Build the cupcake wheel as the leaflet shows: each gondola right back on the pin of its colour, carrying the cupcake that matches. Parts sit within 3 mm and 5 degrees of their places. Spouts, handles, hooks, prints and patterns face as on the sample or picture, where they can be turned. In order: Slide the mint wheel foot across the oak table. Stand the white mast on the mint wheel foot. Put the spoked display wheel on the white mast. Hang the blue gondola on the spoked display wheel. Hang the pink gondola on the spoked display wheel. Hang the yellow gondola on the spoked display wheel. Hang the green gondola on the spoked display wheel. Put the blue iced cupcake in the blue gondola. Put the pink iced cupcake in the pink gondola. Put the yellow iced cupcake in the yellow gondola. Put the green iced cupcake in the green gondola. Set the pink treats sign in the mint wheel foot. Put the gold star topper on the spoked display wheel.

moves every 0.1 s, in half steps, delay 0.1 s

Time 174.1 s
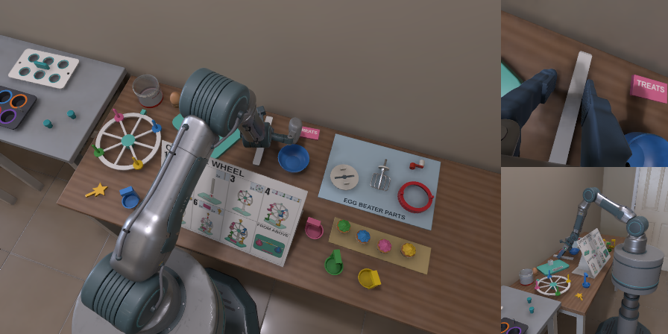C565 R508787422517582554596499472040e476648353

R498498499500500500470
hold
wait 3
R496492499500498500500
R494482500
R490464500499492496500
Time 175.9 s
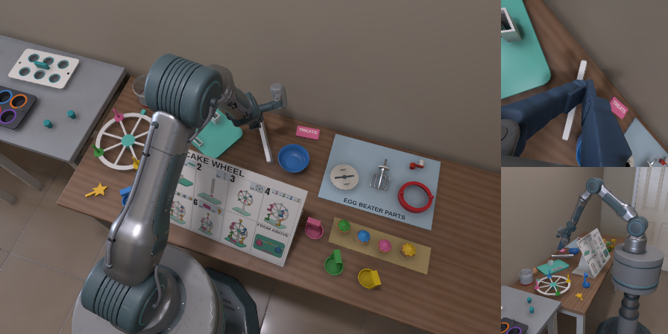C565 R498767424516587547595474516000e465632348

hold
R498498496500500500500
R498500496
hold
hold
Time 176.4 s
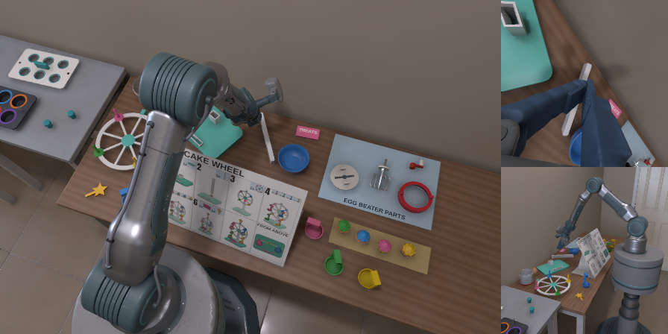C565 R497767424517588545593470523000e464631348

R501500498503500502536
R506502499505502506500
R513508499509502511500
R516510501512502518500
R519514503514502526500
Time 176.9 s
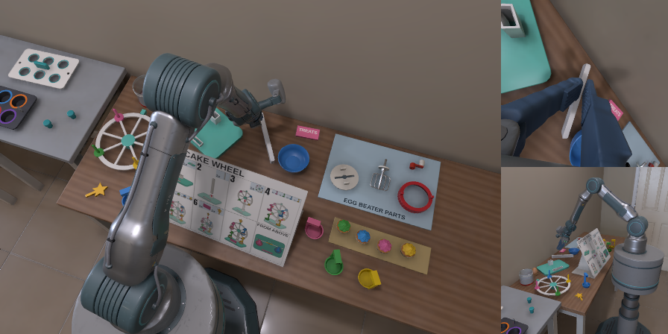C565 R498767425514587548594473521016e466632347

R521514504514502530500
R522518501511502529500
R523516502507502526500
R517512500503502519500
R511506499501500511500
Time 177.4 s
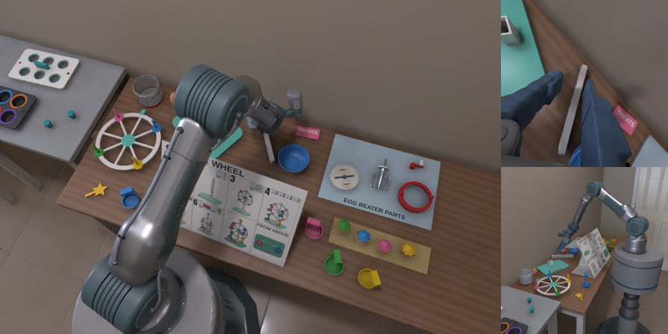C565 R504772426495583555598494518036e478639346

R504502499500500506500
hold
R500498500
hold
hold
hold
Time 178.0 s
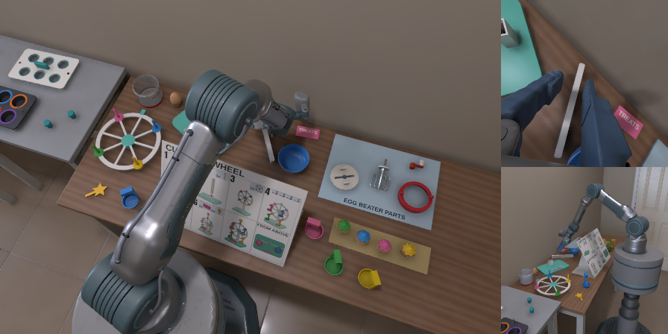C565 R506773426490583555598500518036e481642346

hold
R496504497
R496512497
R496526497
R496536497
R496544497
R496544497
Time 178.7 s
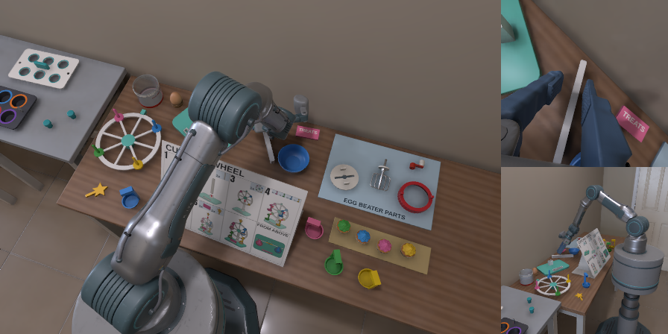C565 R505778426490583555598500518036e482645348

R496536497
R496528497
R494516499502500498500
R494508497
hold
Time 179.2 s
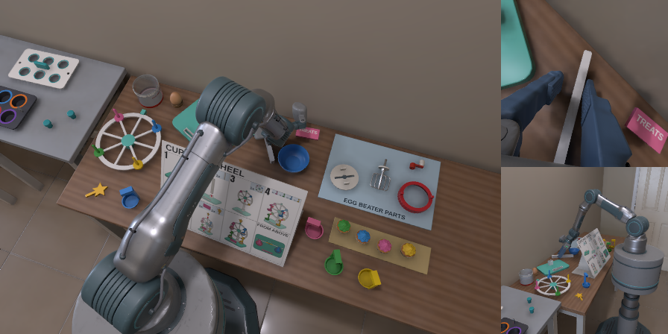C565 R505787426490582556598500518036e484652350

R498498498
hold
R496498499500500500464
hold
hold
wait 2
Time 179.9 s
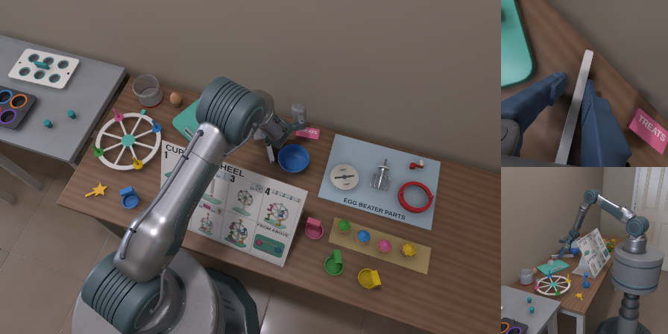C565 R505787425490582556598499518020e484652350

hold
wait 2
R496492497
R494484499
R492470498500498498500
R488462498501494496500
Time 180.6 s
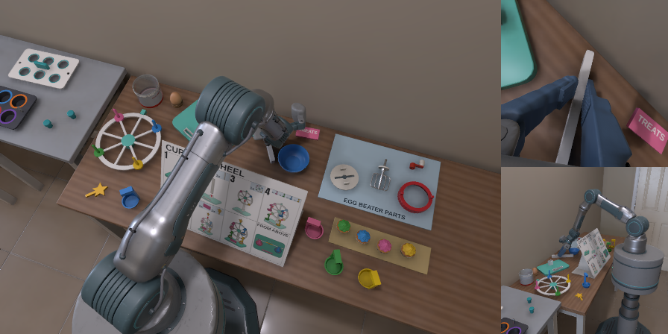C565 R504786425490582556598499518013e483651350

R484456499503486495500
R482458499504480491500
R481464500506472487500
R478472500507468483500
R479476500508464481500
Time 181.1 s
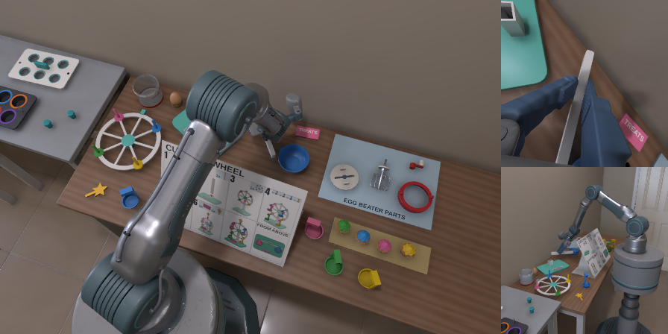C565 R501777426488581557595492531013e480644348

R479478502508464481500
R482480502509464481500
R483482501510466481500
R482482502510466482500
R483484501509464482500
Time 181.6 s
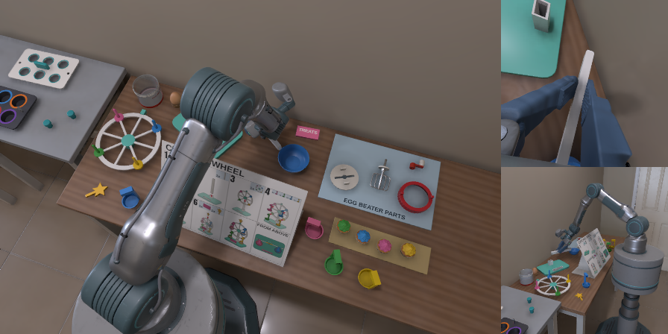C565 R497772426484579559578474556013e479641347

R484484502510464481500
R485486499512466481500
R484486500511466480500
R484486501511466482500
R486486501511466480500
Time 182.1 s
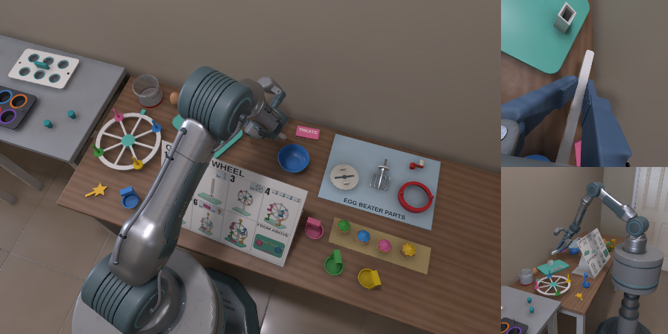C565 R493769427480577561552456573013e478639346

R486486500513466479500
R486488499512466480500
R485488500512468480500
R487488500511468481500
R487488501513468480500
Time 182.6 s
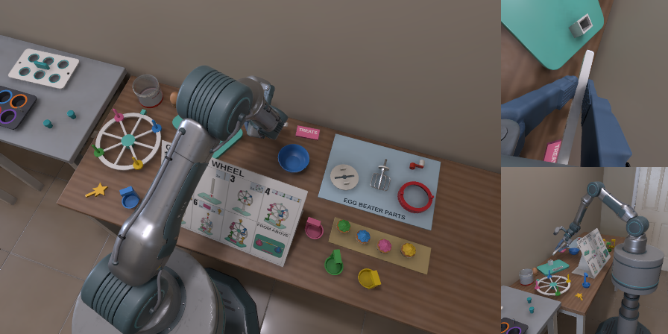C565 R490767427475575562520442579013e478638345

R487488500514466480500
R487490499514466480500
R488490499514468478500
R489490502516468479500
R487488500515468479500
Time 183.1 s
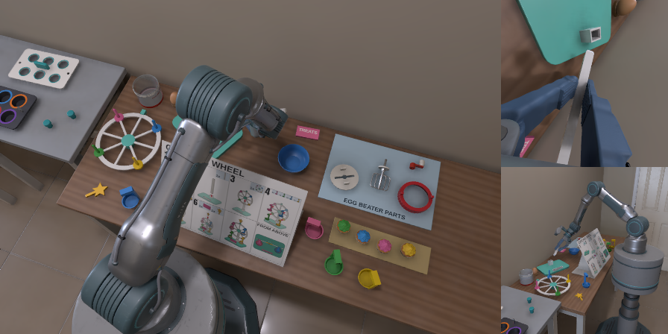C565 R487765428471572563487432572013e478638345

R489490500514468480500
R489490500516470479500
R487490500516468478500
R487490500517468479500
R488490501515468480500
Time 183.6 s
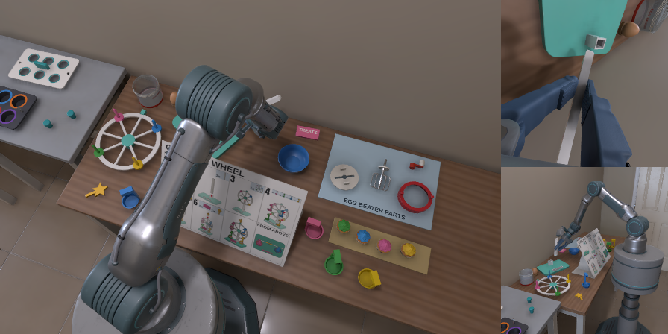C565 R484763428467569564456429554013e478638345

R488492500516470481500
R488492500518470479500
R487490500518470478500
R487490501517470480500
R487490500518470479500
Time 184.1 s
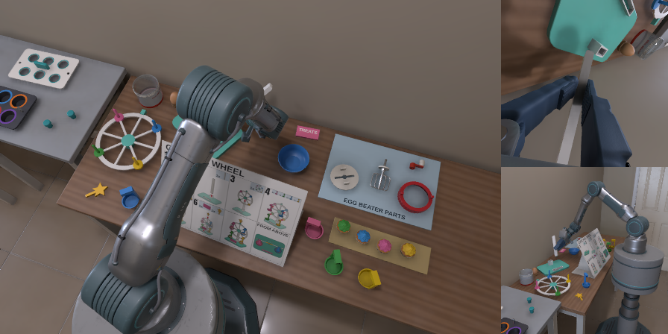C565 R482761429462567564431433528013e478638345

R487492500518470478500
R485492499519470479500
R484492501519472480500
R484492502519472479500
R482492501518470478500
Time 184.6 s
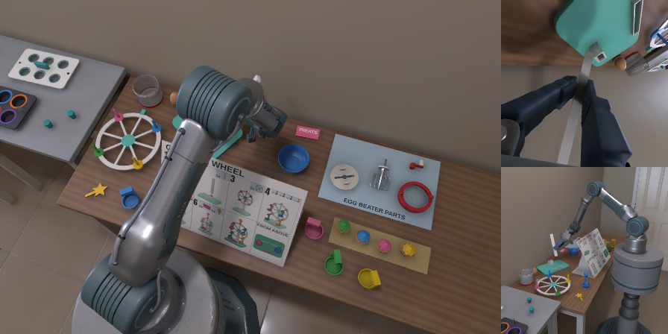C565 R479759429458564564416446499013e478638345

R480492502520470480500
R480492503519470479500
R478492504520472480500
R475494502521470481500
R471496501521470480500
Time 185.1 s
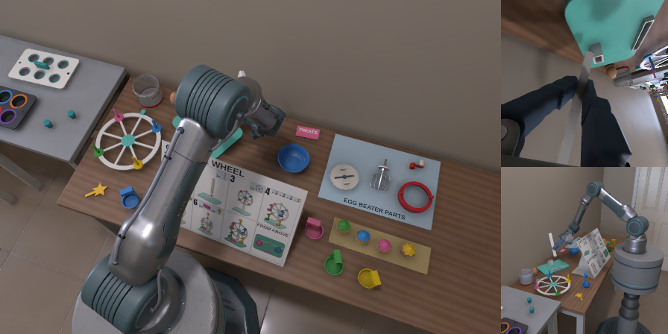C565 R474758430453561564412465468013e477639346

R467496505520470481500
R461496506520470482500
R457498507519470482500
R455500507518472485500
R455500506516476487500
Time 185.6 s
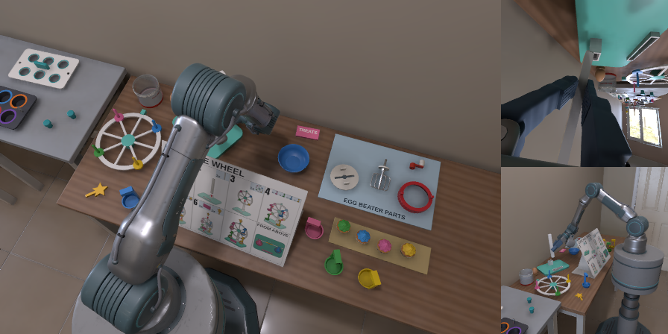C565 R466758432446558561420488442013e475640349

R464500505512484491500
R476498503507490495500
R489498501
R496496499503496500500
R497496497
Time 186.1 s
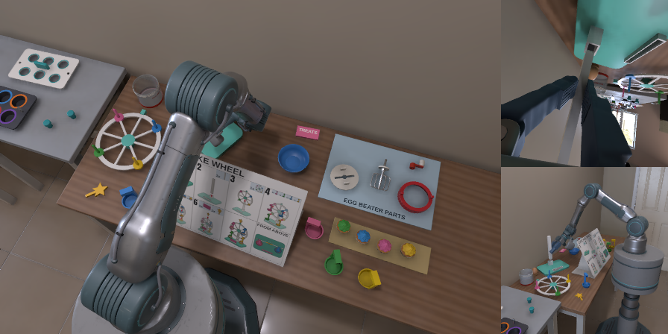C565 R458758433443557559428499431013e472641351

R499496499500500500500
hold
R499498499
hold
hold
hold
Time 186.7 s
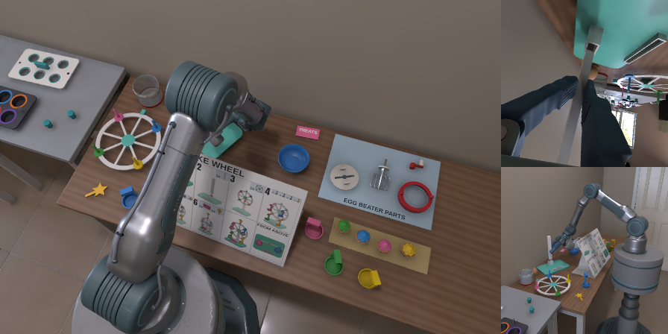C565 R458758433442557559428499430013e472641351

R497500497503498500500
R496506499503496500500
R496514499503496503500
R496518499503496503500
R497522497
R497522497
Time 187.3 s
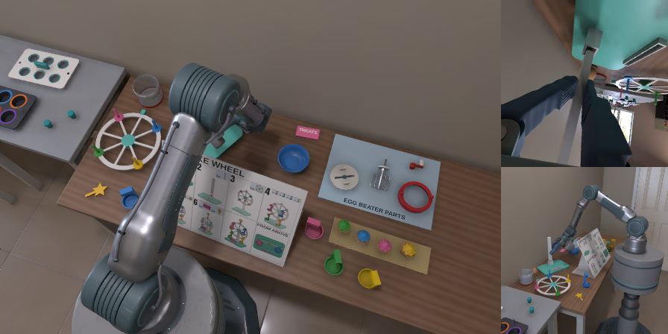C565 R457761433440555558430499428013e473645353

R497526497
R499528499
R497534500
R496534499
R496528499
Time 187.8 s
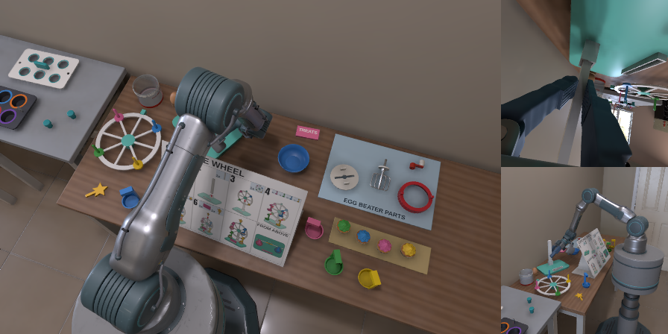C565 R457768433440555558430500428013e474650355

R496520499
hold
hold
R497508497
R497502497499498499521
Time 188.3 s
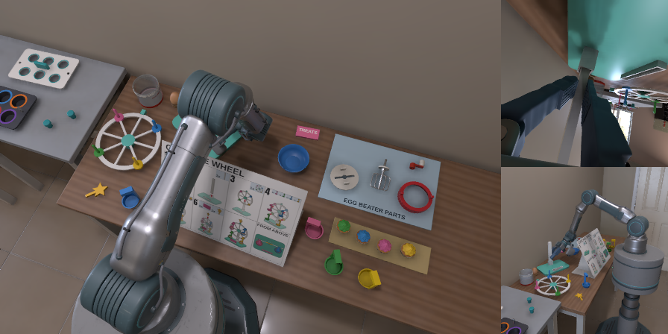C565 R457770433440554559430500428013e475653356

hold
R497500497499500499500
hold
hold
hold
